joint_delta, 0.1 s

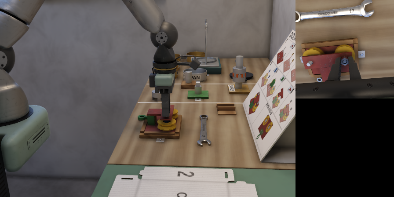R joints 45 36 -31 116 30 37 -5, 198 -428 72, 0 0 -100, -100 1 0, 16. Torso joints 525. Camera -811 -531 459, 94 14 -32, 14 -99 -4

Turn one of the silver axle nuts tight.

R442524425501574524735484
